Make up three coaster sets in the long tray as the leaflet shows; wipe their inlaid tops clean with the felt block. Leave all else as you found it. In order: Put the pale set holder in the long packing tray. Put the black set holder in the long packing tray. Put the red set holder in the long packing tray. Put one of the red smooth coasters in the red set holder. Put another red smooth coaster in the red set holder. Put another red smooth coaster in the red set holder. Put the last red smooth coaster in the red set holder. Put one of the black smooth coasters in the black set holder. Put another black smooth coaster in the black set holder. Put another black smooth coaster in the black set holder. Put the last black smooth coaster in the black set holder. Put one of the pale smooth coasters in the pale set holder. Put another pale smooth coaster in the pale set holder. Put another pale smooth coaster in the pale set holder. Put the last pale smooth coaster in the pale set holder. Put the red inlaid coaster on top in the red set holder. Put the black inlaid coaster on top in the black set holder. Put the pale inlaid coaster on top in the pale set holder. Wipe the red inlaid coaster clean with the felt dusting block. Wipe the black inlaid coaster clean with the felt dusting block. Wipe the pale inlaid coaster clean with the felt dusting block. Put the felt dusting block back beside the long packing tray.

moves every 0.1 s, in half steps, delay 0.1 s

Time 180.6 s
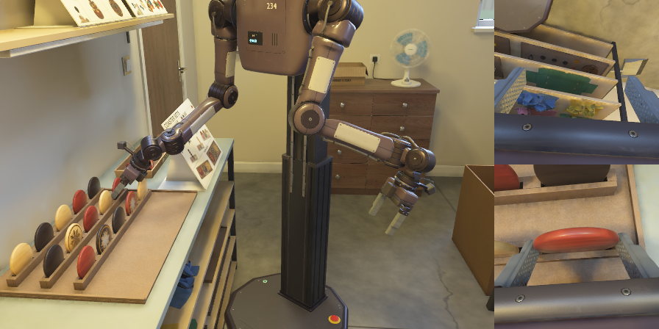C522 R383660596436577506508500600086e479584648 L598657526455589494513500401110e545580543

hold
hold
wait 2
R502480502
R502458502
R500428502
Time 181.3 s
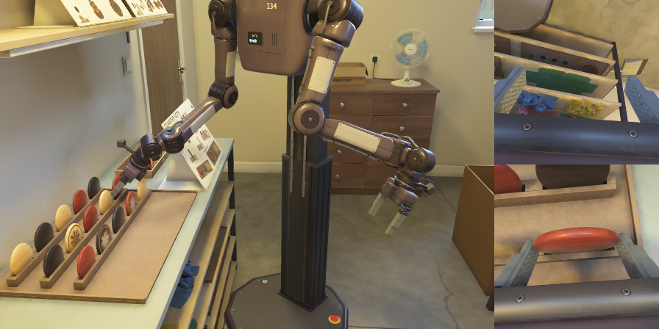C522 R383657596436577506509500600086e479584648 L598657526455589494513500401110e545580543

R497406503e492494530
R486400509503496495500e480492533
R471410517507490492500
R453446529512482487500
R443484541515474483500
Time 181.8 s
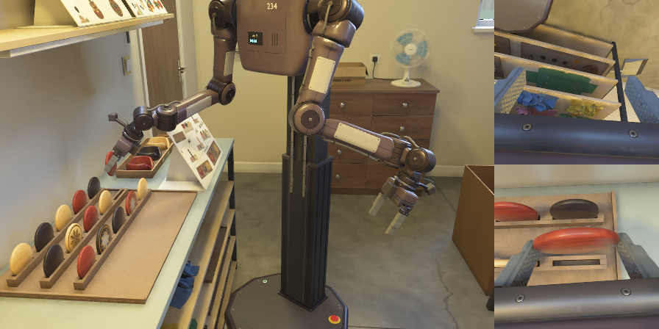C522 R379634598439579505503496600086e476583656 L598657526455589494513500401110e544580543

R452500545516472480500
R469502548516472480500
R486504548516472480500
R498510549516472480500
R509514549516474480500
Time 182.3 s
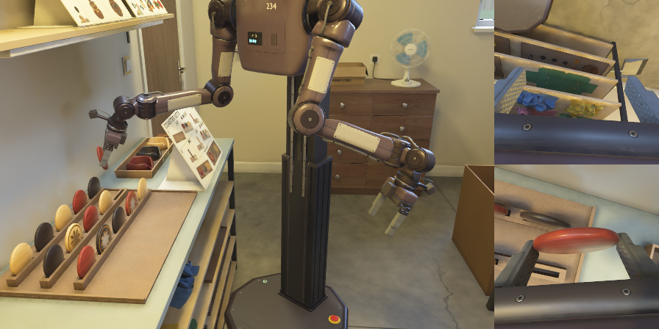C522 R369634611454589504474482595086e474583652 L598657526455589494513500401110e544580543

R513516548516474480500
R515516550518472480500
R519516549518472480500
R521514551516474480500
R524516552516474478500
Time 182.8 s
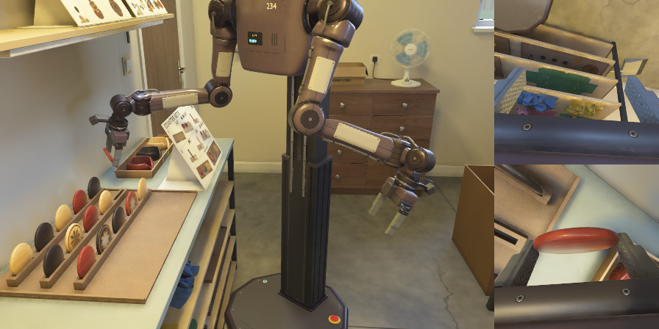C522 R373639625470595509447475581086e474583651 L598657526455589494513500401110e544580543

R526514552516472478500
R524514552518472480500
R524514552518474480500
R524514552516474480500
R522512553516472480500
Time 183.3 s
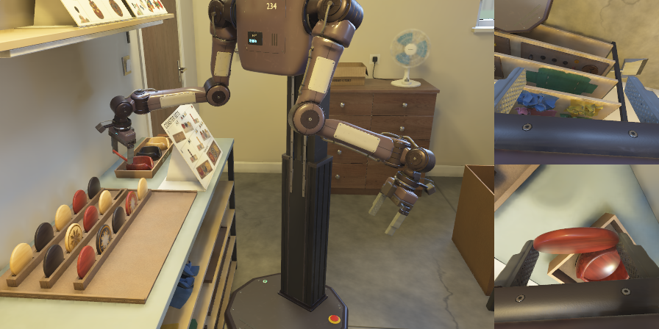C522 R379644639486597519423477560086e472583653 L598657526455589494513500401110e544580543

R520512553516472480500
R517510552516472480500
R515508552518472480500
R511506553518474480500
R509506551516474480500
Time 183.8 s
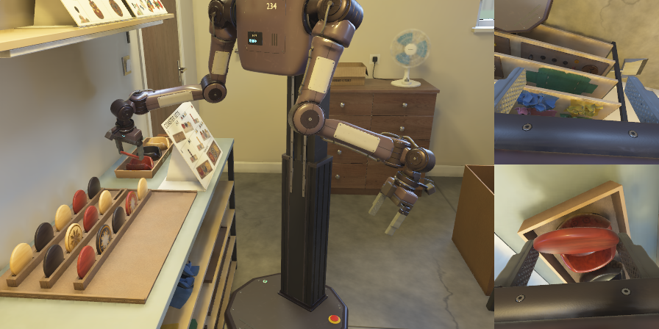C522 R383647653498594533407486533086e469580659 L598657526455589494513500401110e544580543

R505506550516474480500
R502504549517474482500
R502502536512480487500
R503500524506488490500
R504498511503494495500
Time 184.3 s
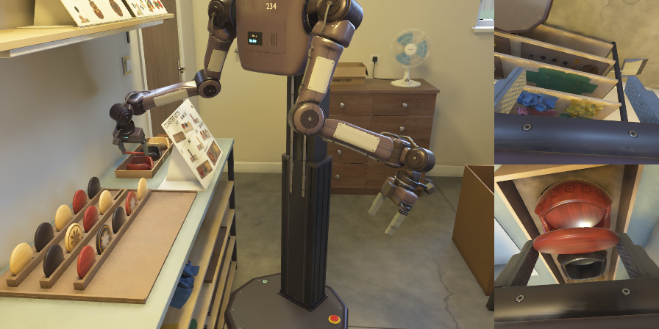C522 R383649666504589546401499510086e463577664 L598657526455589494513500401110e544580543

R503498503502498500500
R502498500
hold
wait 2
R504498499
R505498497
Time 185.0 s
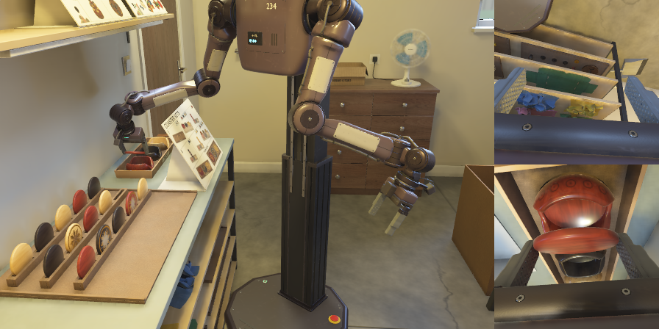C522 R383649666504588547400500509086e462576665 L598657526455589494513500401110e544580543

hold
hold
hold
R503506512
R503520524
R504542528
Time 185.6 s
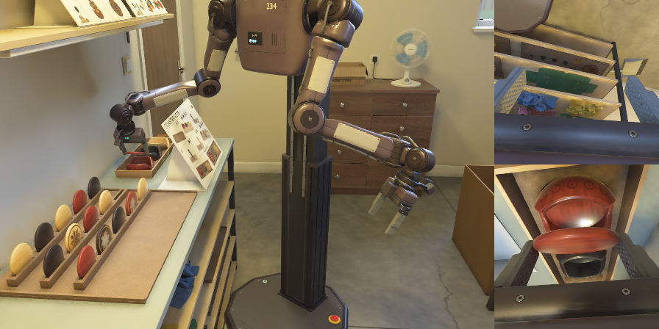C522 R384650667504588547400500509086e462576665 L598657526455589494513500401110e544580543

R505558525
R504556518
R502544510
R503526503
R502512502500500500510
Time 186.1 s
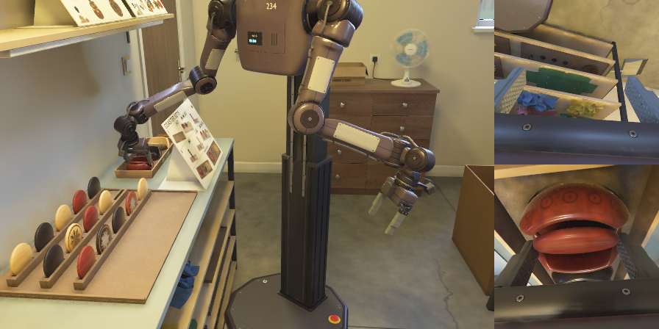C522 R384663673504588547400500509086e458574667 L598656526455589494513500401110e544580543

R502506502
R503504503498500500500
hold
hold
hold
